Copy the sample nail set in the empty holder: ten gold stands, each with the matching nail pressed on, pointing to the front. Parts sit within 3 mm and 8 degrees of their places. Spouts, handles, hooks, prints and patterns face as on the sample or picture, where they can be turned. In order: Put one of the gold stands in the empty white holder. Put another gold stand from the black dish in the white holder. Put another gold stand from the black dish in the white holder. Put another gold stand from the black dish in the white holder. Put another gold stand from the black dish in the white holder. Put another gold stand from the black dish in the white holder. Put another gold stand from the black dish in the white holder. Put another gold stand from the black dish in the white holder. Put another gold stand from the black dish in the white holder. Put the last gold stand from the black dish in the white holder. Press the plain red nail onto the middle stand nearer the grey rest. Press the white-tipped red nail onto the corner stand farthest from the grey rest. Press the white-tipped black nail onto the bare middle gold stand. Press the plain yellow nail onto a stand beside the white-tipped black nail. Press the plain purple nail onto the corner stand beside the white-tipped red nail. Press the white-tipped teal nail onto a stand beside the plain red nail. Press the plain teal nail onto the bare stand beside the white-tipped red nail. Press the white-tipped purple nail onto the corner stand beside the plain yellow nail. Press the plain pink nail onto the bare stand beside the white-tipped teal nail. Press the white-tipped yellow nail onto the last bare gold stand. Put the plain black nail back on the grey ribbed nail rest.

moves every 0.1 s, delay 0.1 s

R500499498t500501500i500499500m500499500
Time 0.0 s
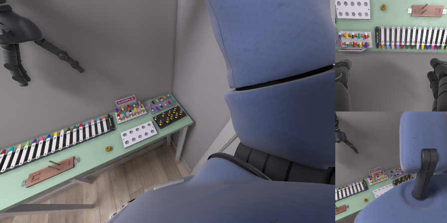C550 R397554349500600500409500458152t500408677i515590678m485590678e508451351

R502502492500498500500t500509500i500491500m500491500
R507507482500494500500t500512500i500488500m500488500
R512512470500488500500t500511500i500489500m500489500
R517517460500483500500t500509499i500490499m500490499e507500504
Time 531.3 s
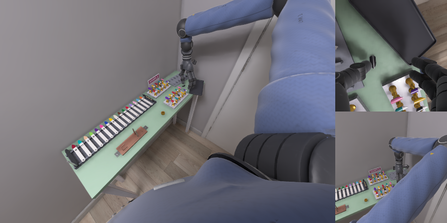C550 R543628433510597480546478414079t500448677i515550678m485550678e611504383

Rt500502500i500498500m500498500
R498496502502500501500t500509493i500490491m500490491
R496493507505499502500t500512487i500488487m500488487e502497498
R494497511508497504500t500512485i500487484m500487484
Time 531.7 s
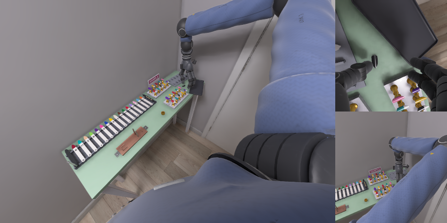C550 R542626434509598484547481414062t500457671i515541671m485541671e612503382

R492505514511496506500t500511487i500489489m500489489
R494510511511497507500t500508493i500489494m500489494
R496511506509498505500i500490498m500490498e521517495
R498507502505499503500t500503500i500487500m500488500e514516498
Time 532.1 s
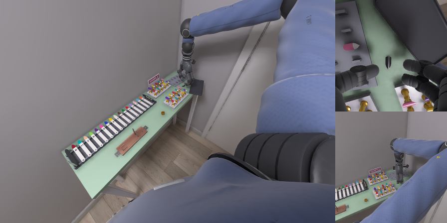C550 R539630440501600498552498415037t500468659i515528660m485528660e620507379

R499502500t500503500i500489500m500489500
R499498499501500501500t500505500i500495500m500495500
Rt500511500i500496500m500496500
R500498499t500502499i500498499m500498499
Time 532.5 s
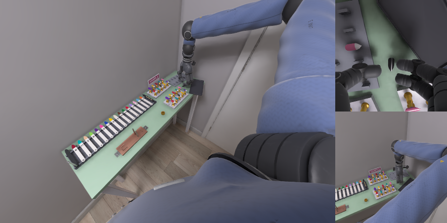C550 R539631440500600500552500415022t500474659i515519660m485519660e622509379

Rt500501500i500498500m500498500
Rt500504500
hold
Rt500506500
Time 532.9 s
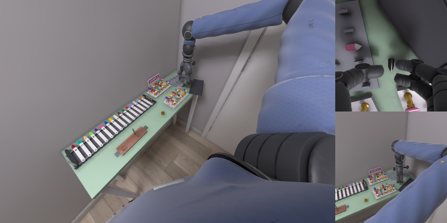C550 R539631440500600500552500415016t500479659i515517660m485517660e622509379

Rt500503498i500497498m500497498
Rt500502500i500500499m500499500
Ri500501500m500501500
R500502498t500500501m500501501
R500509498i500501501
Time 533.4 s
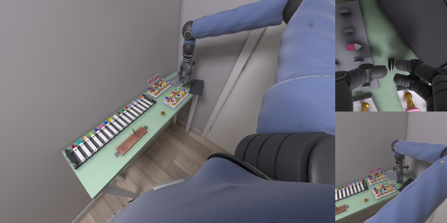C550 R539632440500600500552500415012t500482659i515517660m485517660e622509379

R500514499500501500500
R500514499
R500510498e501515504
R499505498e503516503
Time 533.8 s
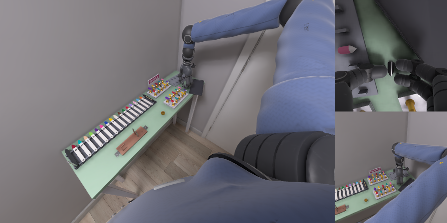C550 R539638440500600500552500414013t500482659i515517660m485517660e622513380

R500502499e502512502
R500500499e501507501
hold
hold
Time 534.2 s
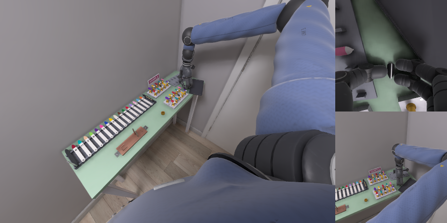C550 R539639440500600500552500414012t500482658i515517660m485517660e622516381

Rt500503500i500498500m500498500
Rt500505500i500495500m500495500
hold
Rt500504500i500495500m500495500
Rt500500499i500499499m500499499
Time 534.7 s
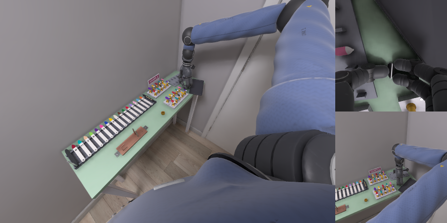C550 R539638440500600500552500414007t500485659i515514661m485514661e623516381

hold
hold
Rm500501500
Rt500501500
hold
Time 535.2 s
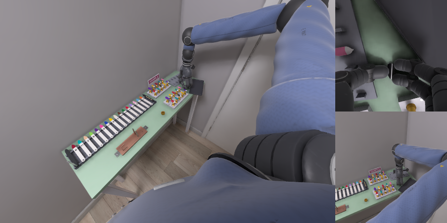C550 R539639440500600500552500414007t500484658i515514659m485513659e623516381

hold
R499497498
R499495498
Rm500499500
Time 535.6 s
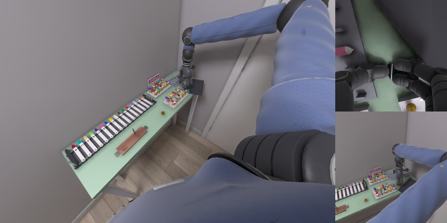C550 R539638440500600500552500414007t500485658i515515660m485513660e623515380

hold
hold
R500498499
hold
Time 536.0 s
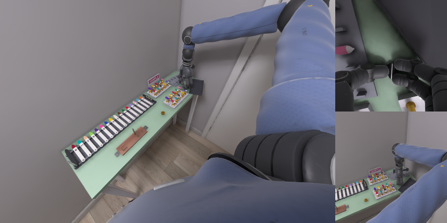C550 R539638440500600500552500414006t500485658i515514660m485513660e623515380

R501498499
hold
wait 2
R499495499
R499492499
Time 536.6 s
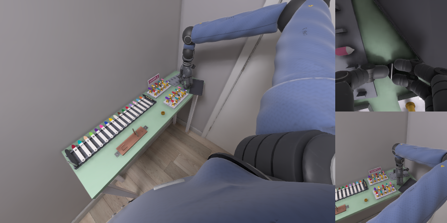C550 R539637440500600500552500414006t500485658i515514660m485513660e623515380

R499491500500496499500
R499490502499492498500
R497490505498488498500
R496491506498484499500
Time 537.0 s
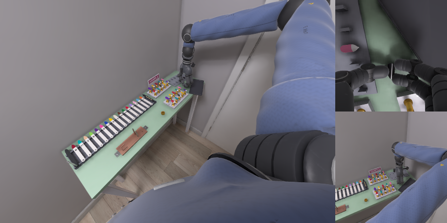C550 R539634441501600499558498419006t500485658i515514660m485513660e620513381

R497492508498482499500
R497493509499482498500
R495494510499482498500e479492508
R494496510499482498500
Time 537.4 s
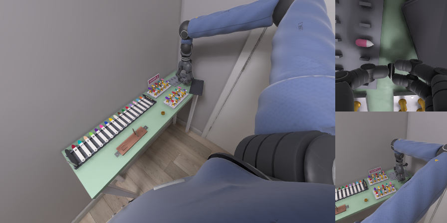C550 R537632445504600497578495438006t500485658i515514660m485513660e613509383

R495497509500483498500
R495497508500482498500
R494497507500482499500
R493498506500482499500
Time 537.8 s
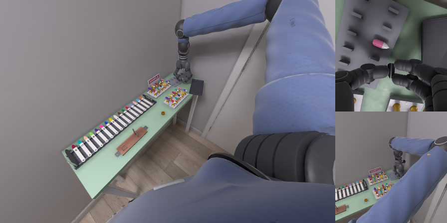C550 R535631450508600497592492462006t500485658i515514660m485513660e606507386

R493499506501482499500
R492498506501482499500e485495504
R492498505501482499500
R491498505501482499500
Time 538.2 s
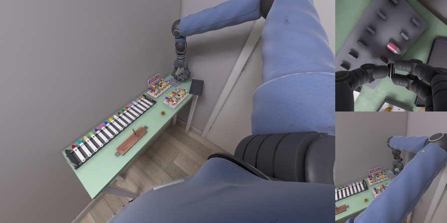C550 R532631453509600500599491488006t500485658i515514660m485513660e601504387

R491499504501482499500
R490498504502482499500e492504504
R490499503502482499500e495510505
R491500502502482498500e495508504
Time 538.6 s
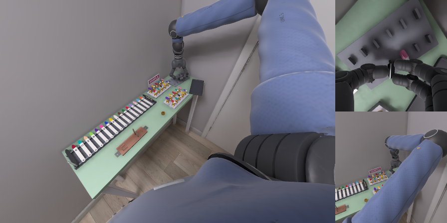C550 R529631456511599504598489516006t500485658i515514660m485513660e598504388

R491500501501482498500
R490499501501483499500
R491500500502483499500
R491502499502483499500
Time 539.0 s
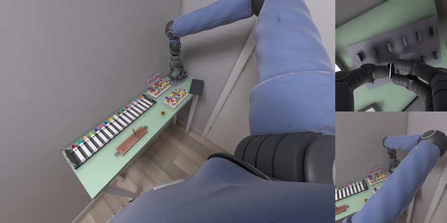C550 R525632457511599509590486542006t500485658i515514660m485513660e595504388

R493502499501485499500e499508503
R494502498500488500500e504515504
R495502497500492500500e504513503
R497502497500495500500i500499500
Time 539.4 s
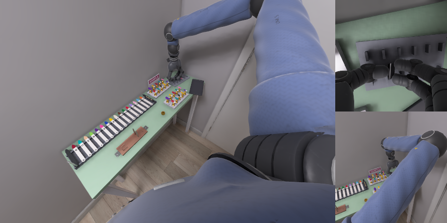C550 R521634457510599512578485560006t500485658i515514660m485513660e596507389

hold
hold
R499498499
hold
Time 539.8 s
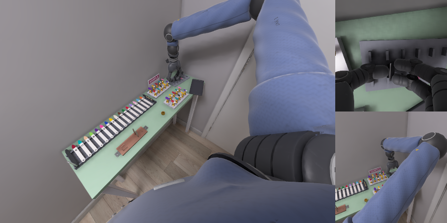C550 R521634457510599512577485562006t500485658i515514660m485513660e596507389

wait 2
R499499498501499500500
R498501498
R498501499500499500500
R498501499500498499500
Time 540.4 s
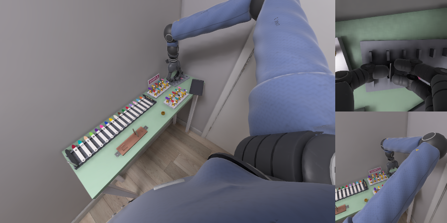C550 R521635456510599513576484563006t500485658i515514660m485513660e596508390

R498501498
hold
R500499499
R500499499
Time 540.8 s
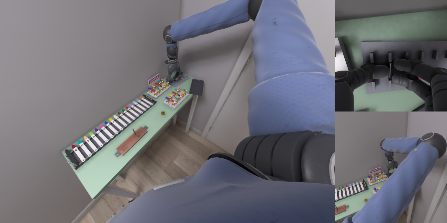C550 R520636456510599513575484564006t500485658i515514660m485513660e595508390

hold
R499499499
hold
hold
hold
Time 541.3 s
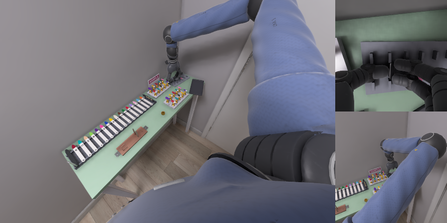C550 R520637456510599513575484564006t500485658i515514660m485513660e595508390

hold
Rt500499500i500501500m500501500
Rt500497500i500503500m500503500
Rt500496500i500504500m500504500
Rt500497500
hold
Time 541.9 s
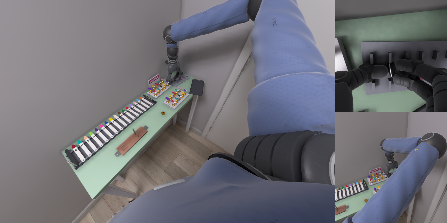C550 R520636456510599513575484564013t500481658i515517660m485516660e595508390

hold
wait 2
R500496499i500502501
R500494499
R501492499500501501500i500500501m500501500
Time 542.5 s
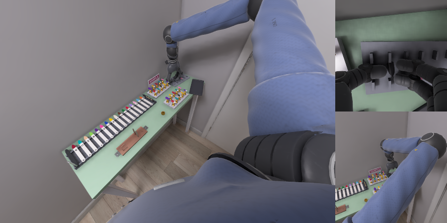C550 R520636456510599513575484564014t500481658i515518660m485517660e595507390

R502490499i500499500
hold
R500497499
hold
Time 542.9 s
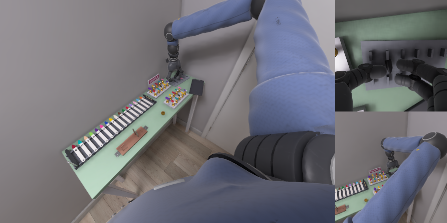C550 R521633457509599513576485563015t500481658i515518660m485517660e596507389

hold
R502493499500503500500t500496500i500504500m500505500
R505487499500506500500t500488501i500512500m500513501
R506485497500508500500t500482504i500520507m500521507
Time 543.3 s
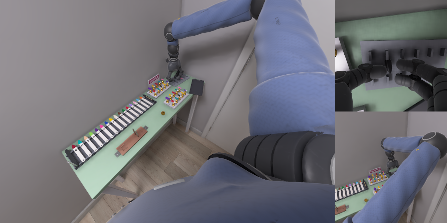C550 R522631457510599512579485560023t500477659i515522660m485522660e597506388

R506486494499510500500t500481512i500521516m500521516
R512487487499515500500t500479516i500518514m500517514
R518488481500519500500t500485513
R526490474499521499500i500508504m500508504e522500492
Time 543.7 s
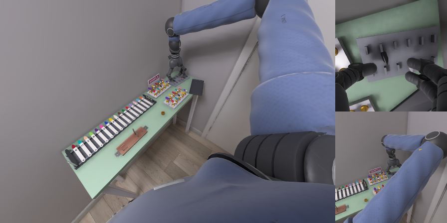C550 R528626452512599510590485541071t500452674i515545675m485545675e603505386

R530493470499521499500t500497502m500506503e526501490
R532494468499522500500i500504502e531504488
R533494467498522500500t500499500
R532495468498521500500t500499500e533505485
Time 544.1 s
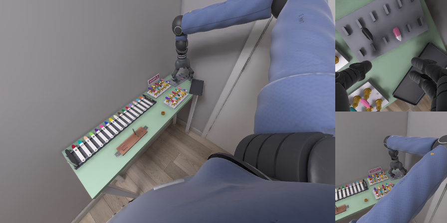C550 R540624440514599505598486514079t500449677i515550678m485551678e617506380

R531495469499521500500e528495483
R532495467499522500500e529496481
R531495468498521500500e531505482
R529500472498521500500e530512484
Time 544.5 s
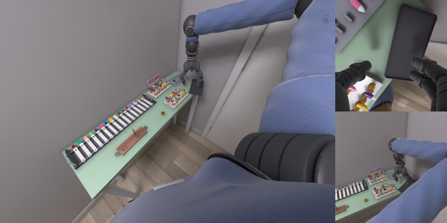C550 R554622427514599499597487481080t500448677i515551678m485551678e632505371

R523503477498520500500
R515507484499516500500
R508507491499511499500
R503504496499506499500
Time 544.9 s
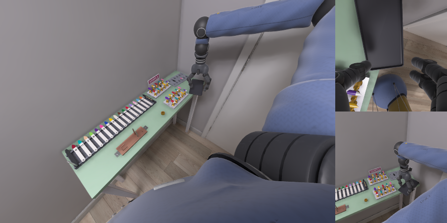C550 R563625418512599494588486455080t500448677i515551678m485551678e640510367

R500501498
hold
hold
R500502497
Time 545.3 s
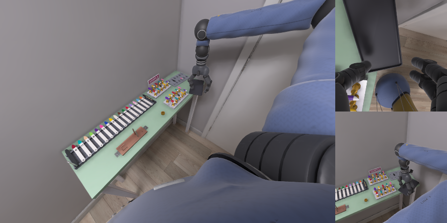C550 R563626418512599493587486453080t500448677i515551678m485551678e640510367

R501507496
R501509496
R500508497
R499505498
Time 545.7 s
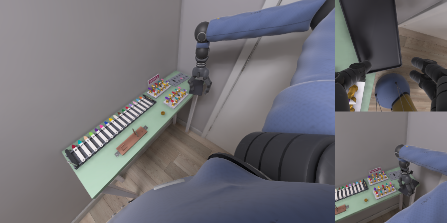C550 R564629417513599493587486453080t500448677i515551678m485551678e640512368

R499502499
R498500500
R497499501500501500500
R496498501
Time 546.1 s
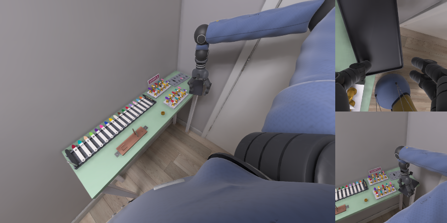C550 R563631417513599493587486453080t500448677i515551678m485551678e639512368

R495498501500501500500
R495498502501502500500
R494498503501502500500
R493498503500502500500
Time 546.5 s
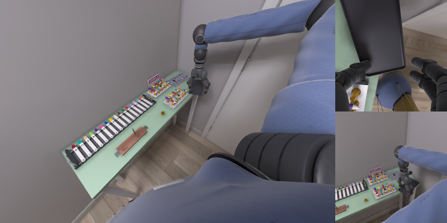C550 R561631418512599493586486451080t500448677i515551678m485551678e638512370

R492498504500502500500
R492499504500502500500e492497505
R492499504500502500500
R492498504500502500500
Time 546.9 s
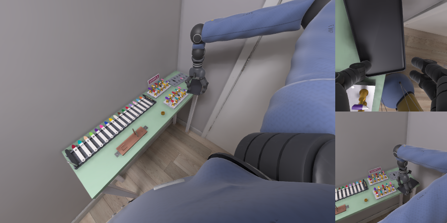C550 R558631420512599493585486449080t500448677i515551678m485551678e634510372

R491498505500503500500
R491499505501503500500
R491499504501502500500
R491498504500502500500
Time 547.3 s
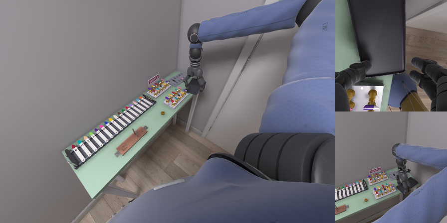C550 R555631423512599492582486445080t500449677i515551678m485551678e630510374

R491498505500502500500
R491498505500503500500
R492499504
R492499504501502500500
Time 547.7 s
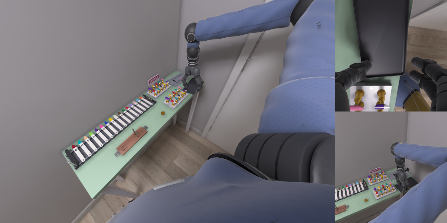C550 R551631426512599491580486442080t500448677i515551678m485551678e626509377

R492498504501502500500
R493498503500502500500
R493498503500502500500
R494498503500502500500
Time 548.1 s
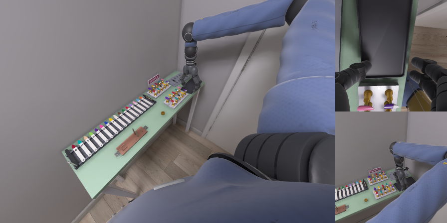C550 R548631428511599492579486440080t500448677i515551678m485551678e623509378

R496498502
R499497499
R501496497
R503491496e504497497
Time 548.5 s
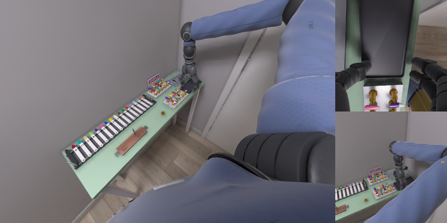C550 R547631428511599491578486439080t500448677i515551678m485551678e623509379

R503486496e505496496
R503480496e505494495
R502479496e505493495
R501485497500500500500e503496497
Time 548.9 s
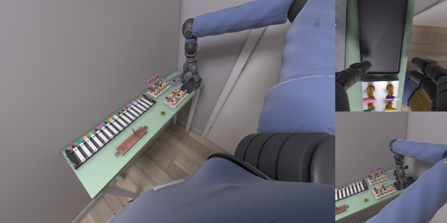C550 R548624427511599492578486439080t500448677i515551678m485551678e625506376

hold
hold
hold
hold
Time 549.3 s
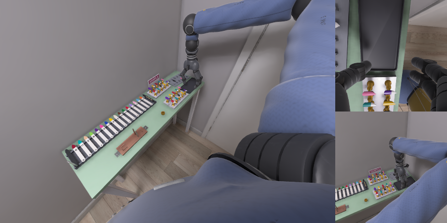C550 R548622427511599492578486439080t500448677i515551678m485551678e625505376

hold
hold
R499498498
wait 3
R499490499
R498480499e498486496
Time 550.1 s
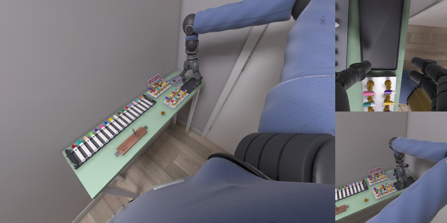C550 R548621427511599491578486439080t500448677i515551678m485551678e625505376

R492470499e491474495
R486463500e485474498
R478460502e477470499
R475461503e472465498
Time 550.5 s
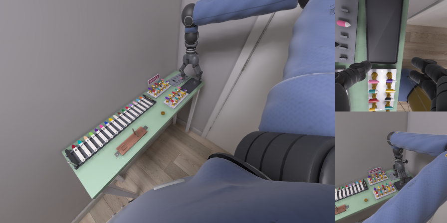C550 R544609427511599492578486439080t500448677i515551678m485551678e619492374

R478466503e477474499
R485475501e485487501
R492487500
hold
